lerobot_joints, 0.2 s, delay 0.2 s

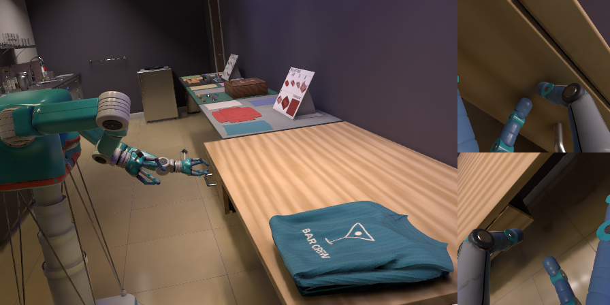R joints 93 39 -115 133 -164 90 133, 443 -143 872, 83 2 -55, -55 0 -83, 34, tips 0 -23 123, 93 0 111, 0 24 123, -95 0 110. L joints 29 29 -42 60 -70 -25 -60, 655 317 720, 98 0 -19, 19 1 98, 12, tips 0 13 124, 96 0 108, 0 -12 123, -96 0 109. Torso joints 408. Base. Camera 500 -1601 1357, 13 95 -29, 98 -17 -11
{"right_j1.pos": 92.5, "right_j2.pos": 39.1, "right_j3.pos": -115.3, "right_j4.pos": 132.5, "right_j5.pos": -163.8, "right_j6.pos": 90.1, "right_j7.pos": 132.9, "right_grip.pos": 27, "right_thumb_x.pos": 0.0, "right_thumb_y.pos": -23.5, "right_thumb_z.pos": 123.1, "right_index_x.pos": 93.1, "right_index_y.pos": 0.0, "right_index_z.pos": 111.3, "right_middle_x.pos": 0.0, "right_middle_y.pos": 24.1, "right_middle_z.pos": 123.5, "right_ring_x.pos": -94.9, "right_ring_y.pos": 0.0, "right_ring_z.pos": 109.7, "left_j1.pos": 29.4, "left_j2.pos": 29.1, "left_j3.pos": -41.7, "left_j4.pos": 59.5, "left_j5.pos": -69.6, "left_j6.pos": -25.3, "left_j7.pos": -59.6, "left_grip.pos": 9, "left_thumb_x.pos": 0.0, "left_thumb_y.pos": 12.9, "left_thumb_z.pos": 123.7, "left_index_x.pos": 95.9, "left_index_y.pos": 0.0, "left_index_z.pos": 108.5, "left_middle_x.pos": 0.0, "left_middle_y.pos": -12.1, "left_middle_z.pos": 122.9, "left_ring_x.pos": -96.1, "left_ring_y.pos": 0.0, "left_ring_z.pos": 108.7, "t1.pos": 408.1, "forward.pos": 0.0, "left.pos": 0.0, "turn_left.pos": 0.0}

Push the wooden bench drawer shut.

{"right_j1.pos": 92.5, "right_j2.pos": 39.1, "right_j3.pos": -115.2, "right_j4.pos": 132.5, "right_j5.pos": -163.8, "right_j6.pos": 90.1, "right_j7.pos": 132.9, "right_grip.pos": 27, "right_thumb_x.pos": 0.0, "right_thumb_y.pos": -23.6, "right_thumb_z.pos": 123.1, "right_index_x.pos": 96.7, "right_index_y.pos": 0.0, "right_index_z.pos": 107.6, "right_middle_x.pos": 0.0, "right_middle_y.pos": 23.8, "right_middle_z.pos": 123.4, "right_ring_x.pos": -96.9, "right_ring_y.pos": 0.0, "right_ring_z.pos": 107.8, "left_j1.pos": 30.4, "left_j2.pos": 28.6, "left_j3.pos": -41.8, "left_j4.pos": 57.6, "left_j5.pos": -70.7, "left_j6.pos": -24.7, "left_j7.pos": -58.1, "left_grip.pos": 10, "left_thumb_x.pos": 0.0, "left_thumb_y.pos": 14.6, "left_thumb_z.pos": 124.5, "left_index_x.pos": 95.7, "left_index_y.pos": 0.0, "left_index_z.pos": 108.6, "left_middle_x.pos": 0.0, "left_middle_y.pos": -12.3, "left_middle_z.pos": 122.7, "left_ring_x.pos": -96.5, "left_ring_y.pos": 0.0, "left_ring_z.pos": 108.6, "t1.pos": 408.1, "forward.pos": 0.1, "left.pos": 0.0, "turn_left.pos": 0.0}
